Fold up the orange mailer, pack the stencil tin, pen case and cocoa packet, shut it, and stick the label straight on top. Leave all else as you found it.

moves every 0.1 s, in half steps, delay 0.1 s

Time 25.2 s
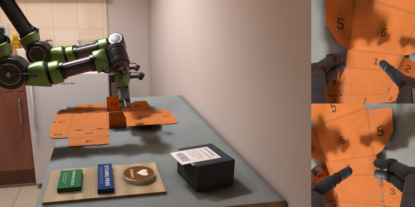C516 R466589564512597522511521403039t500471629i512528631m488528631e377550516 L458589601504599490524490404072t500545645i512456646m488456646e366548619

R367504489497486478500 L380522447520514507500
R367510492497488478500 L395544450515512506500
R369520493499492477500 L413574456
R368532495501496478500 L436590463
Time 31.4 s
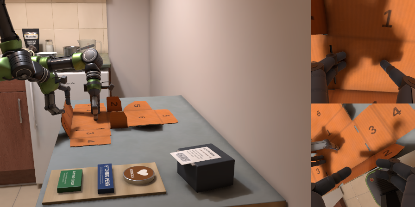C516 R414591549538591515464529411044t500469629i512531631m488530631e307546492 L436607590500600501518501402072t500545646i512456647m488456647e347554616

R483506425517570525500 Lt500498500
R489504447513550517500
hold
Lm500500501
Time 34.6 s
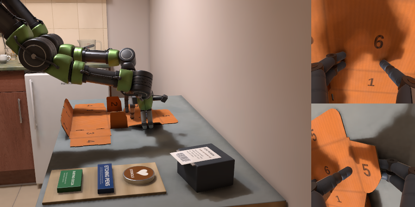C516 R493606560510595531505531405040t500471630i512528630m488528631e406534516 L473607595500600500520500402072t500545646i512456646m488456646e384537615

R493466527507500500500 Lt500502500
R493466530510500500500m500500499 Lm500502501
R492470531514498501500
R491474536519498501500
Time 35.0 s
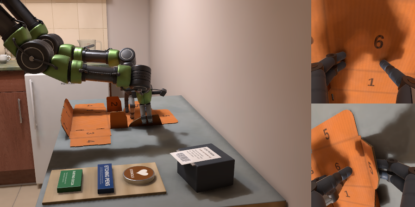C516 R492601565510593536505535407041t500471630i512528631m488530631e404536517 L473607595500600501520501402072t500545645i512456646m488456646e384537615

R490480537522498501500
R490486540524498501500m500496498 Lt500503500
R490496537524498501500
R491506536524498501500m500494498
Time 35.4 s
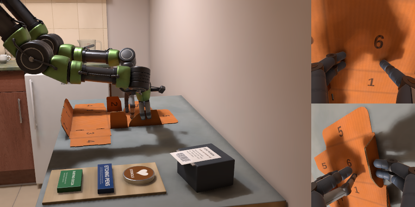C516 R491598572509587548506547412041t500471630i512528630m488531631e404536517 L473607595500600501520501402072t500545645i512456646m488456647e384537615

R492518531520498500500
R493528527514498501500m500494499 Li500500501
R495534521
R497538515
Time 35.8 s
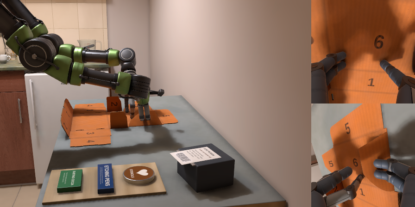C516 R490602576508583556507556417039t500471630i512528630m488526629e407533518 L473607595500600501521501402072t500545645i512456647m488456647e384537615

R496532509
Rm500501501
R499490502493502500500m500502502 L496500499i500499500
R501458498486502499500m500504502 L496480499m500502500
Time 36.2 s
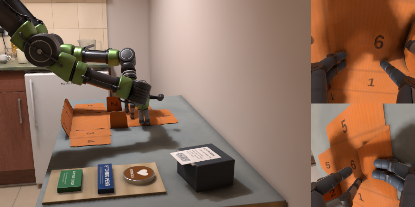C516 R489605577508583555507555417038t500471630i512528630m488524629e409531519 L473607595500600501521501402072t500546645i512456647m488456647e384537615

R501432496478502499500 L496462502t500500499i500501498m500503499
R503416480464504498500m500504502 L501448526494496495500t500489487i500510486m500510486
R503416462450504498500t500499499i500501500m500504501 L502446561485490489500t500488486i500512484m500510484
R484436478443500500500t500491507i500510507m500512508 L508452590482484484500t500487486i500511487m500509486
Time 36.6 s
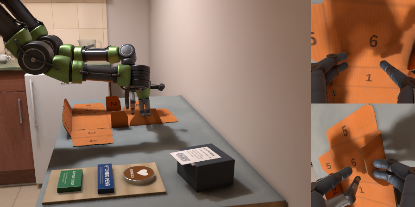C516 R490594574509592539506539408040t500471630i512528630m488528631e402537520 L474601598502600498522497403055t500538637i512466637m488466637e382539617

R454464516442490505500t500485515i500516516m500517515 L513458608479480482500t500495498i500499500m500498500
R434504546450484508500m500514514 L516474613476482482500t500488496i500507498m500506498
R430532555457480508500m500507508 L517494616473484480500t500497498i500503498m500503498
R441562544467480508500 L514518607473488483500t500499497i500503496m500503496
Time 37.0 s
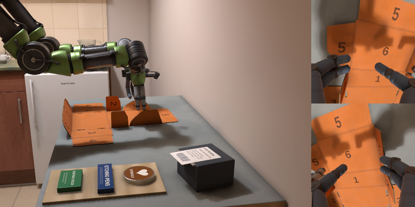C516 R482592578504599511512510401071t500456644i512544646m488545646e400538527 L477596616513598485531481407039t500527631i512472632m488471632e378541626

R454584529477482508500t500499502 L510538591477490483500t500502499i500500499m500501499
R471580513486486505500t500499501 L507536562485492489500
R483560503 L504524532492496494500m500501500
R493540500
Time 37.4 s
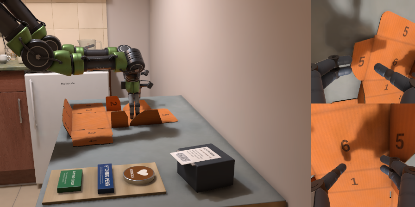C516 R476605582500600500520500402072t500455645i512544646m488544646e400536531 L479601628521595475534469411041t500530630i512472631m488472631e379539633

R497530498
R497520498
hold
hold
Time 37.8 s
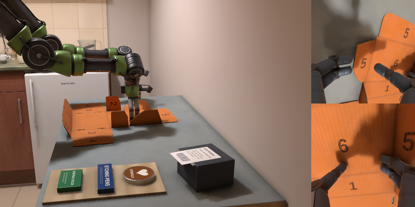C516 R476607582501600500521500402072t500455645i512544646m488545646e401535531 L478601628521594475534469411041t500530630i512472631m488472631e379539633

R497514498m500499501 L500500500
hold
hold
Rm500498501 L494524505500496500500
Ri500499501 L490546510500494500500
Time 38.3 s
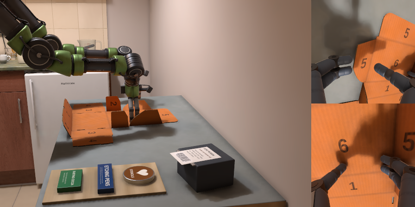C516 R476607582501600500521500402072t500455645i512544646m488545646e401535532 L479601629521594475534469411041t500530630i512472631m488472631e379539633

L492548501500494500500
L498530489
L504514474
Rm500497501 L507502463
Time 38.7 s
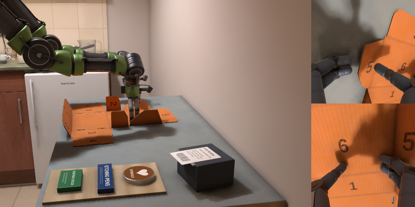C516 R476607582501600499521499402072t500455645i512544646m488545646e401535532 L478608629522594475536469412041t500530630i512472631m488472631e379539633

L507488463
Rt500500501 L508476469
L506470475498500499500
L505468476497500498500
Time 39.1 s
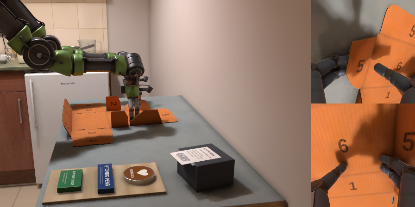C516 R476607582501600499521499402072t500455645i512544647m488545647e401535532 L479606623522594476536469412041t500530630i512472631m488472631e378540631

L506468475494500498500
L507470470491500496500
L508472466486502495500
Rm500496500 L507476463481502491500
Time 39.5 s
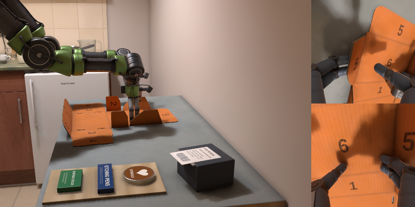C516 R476607582501600500521500402072t500455646i512544647m488545647e401535532 L480601619524593472536465413042t500530630i512472631m488470631e378541629

L508482461480502490500m500503499
Rm500496501 L508488461478502489500
Rt500499500 L508498461478502489500m500505498
L508510466480502490500
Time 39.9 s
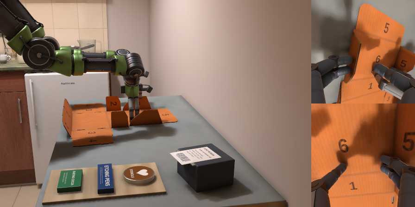C516 R476607582501600500521500402072t500455646i512544647m488545647e401535532 L481598612528588461532453418042t500530630i512472631m488469632e377541629

L507522470483502493500m500506498
Ri500499500 L505532476488502496500
Rm500496500 L504536481m500504499
L502536487
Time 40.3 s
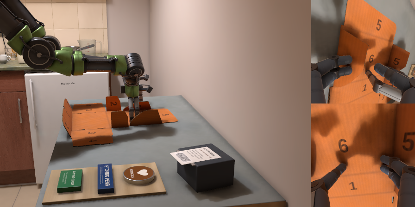C516 R476607582501600499521499402072t500455646i512544647m488544647e401535532 L482602608531583453529445422040t500530630i512472631m488474629e380539629

Ri500499500 L501528491m500501501
R497510498 L501510496m500499502
R496486499m500496501 L499466502512498504500m500497503
R491460499t500504496i500496495m500494495 L499424509525496511500m500496503
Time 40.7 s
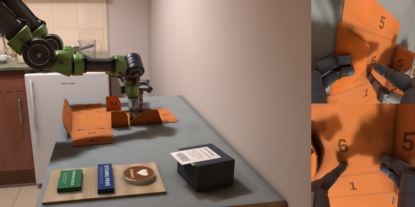C516 R476607581501600500521499402072t500454645i512544646m488544646e401535531 L483605606531583453529445422038t500530630i512472631m488477629e381539629

R459442492505506496500t500512485i500488484m500488484 L494404525541496518500m500496502
R420438481509514491500t500512485 L483406537552494523500t500502500i500497500m500493501
R390446464512524487500t500509490i500495493m500496493 L455434511549498524500t500511509i500489509m500484510
R382450448513530485500t500509497i500496499m500497499 L428462470538504523500t500515516i500489514m500486514
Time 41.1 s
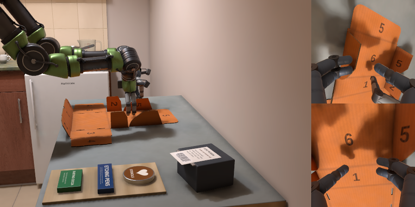C516 R469599580503600502516502401048t500466633i512531633m488531633e387545526 L482592611522594474535467412043t500530630i512471631m488471632e377542625

R385454433515538486500t500501497i500499498m500500498 L406486436529510521500t500512514m500492512
R391456423517542487500t500504498i500497498m500497498 L395498423525514521500t500507508i500496507m500495507
R394458415517546487500t500499498i500500497m500500497 L386510432521516518500i500496504
R396460412517548487500i500500499m500500499 L380522444518516516500
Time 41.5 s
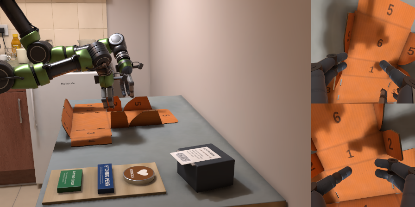C516 R451592570513599509496510401042t500470630i512529631m488530631e360555514 L466589602510599490533487406070t500545645i512459645m488457646e367547619

R395468410517550487500 L374528452515516513500
R395480413515552489500t500499500 L373534457513516512500
R392498414514554491500 L384554465
R394514415515556493500 L403576474505506506500
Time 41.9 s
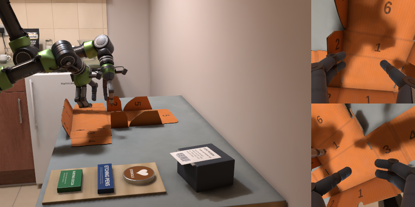C516 R434587555523596513469520407043t500469629i512530631m488530631e332555504 L446594594502600499525498403073t500546645i512456647m488456646e353553616

R394526415514556495500 L433576483
R399528418512554497500 L463560490
R425522440510540497500 L484544498
R458512467 L496534499
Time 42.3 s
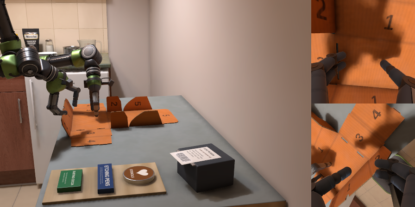C516 R417591542529595513443528423043t500469629i512530631m488530631e305546497 L435605591500600500524500403073t500546645i512456647m488456646e345554616

L499524502
hold
hold
Li500501500
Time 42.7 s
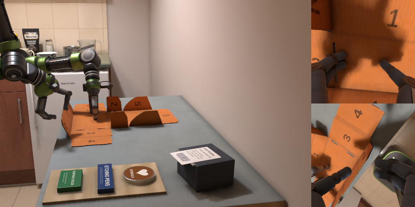C516 R413592539531594513438530427043t500469629i512530631m488530631e302544497 L435607591501600501524501403073t500545645i512455646m488455646e345554616

Lm500501500
hold
R502512501500502500500 Lm500502501
R504536501500504500500
R510558503500506500500
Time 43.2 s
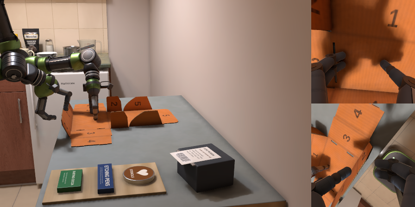C516 R414594539531594512437530428043t500469629i512530631m488530631e303544497 L435607591500600501524500403073t500545645i512455646m488455646e345554616

R521570505 Lt500499501i500502501
R534558505
R545528503 Lm500503502
R555500506497494500500 L499516502i500502501
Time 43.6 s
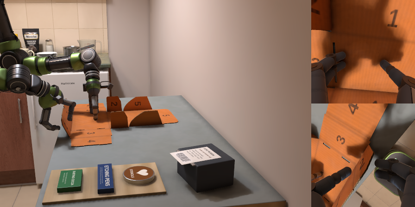C516 R418603539532594512436530429043t500469629i512530631m488530631e307546498 L435607591500600500524500403073t500545646i512455646m488455646e345554616

R559484511496484499500
R559480524493470500500 Lm500503501
R556482536490458497500
R549484548485446497500
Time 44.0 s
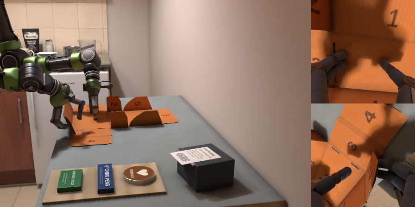C516 R428601542530594513447528420044t500469629i512530631m488530631e318551502 L435607591500600501524501403073t500545646i512456647m488455647e345554616

R536488559482432497500 Li500502500
R519492566480424493500
R501492570479420487500
R482494571480424483500 Lt500499500i500503500m500504500
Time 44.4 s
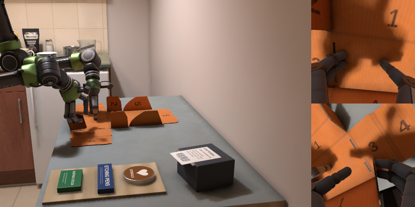C516 R432599553529595514484519403044t500469629i512530631m488531631e330554504 L435607591500600501524501403073t500545646i512456647m488455647e345554616

R467492565484434481500
R454494556487448481500
R444496546491462481500m500497499
R436504540496474482500 Lm500504501
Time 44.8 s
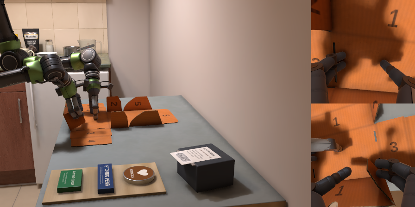C516 R425598562535592516518510402044t500469629i512530631m488532631e331554502 L435607591500600501524501403073t500545645i512456646m488455646e345554616

R434514533499486484500
R444516526501494488500
R464512516m500498500
R497496500502500501500m500498500
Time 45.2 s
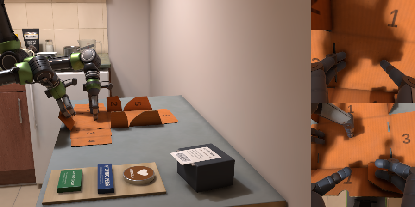C516 R416600567541590518525508403043t500469629i512530631m488530630e325552495 L435607591500600501524501403073t500545645i512456646m488455646e345554616

R537472480499500509500 Lm500505501
R561448460497500518500
R562430442495500521500
R548426431495500524500m500501500
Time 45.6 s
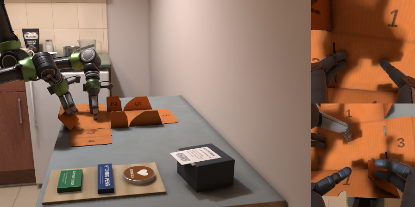C516 R423593562534593517525509403043t500469629i512530631m488529630e330554501 L435607591500600501524501403073t500546645i512456646m488456646e345554616

R528434434494500525500 Lt500498500
R526454430494500528500t500501500i500499500m500499500
R545484419495500534500t500504498i500497499m500497499
R566508402496500539500t500501500i500499500m500499500
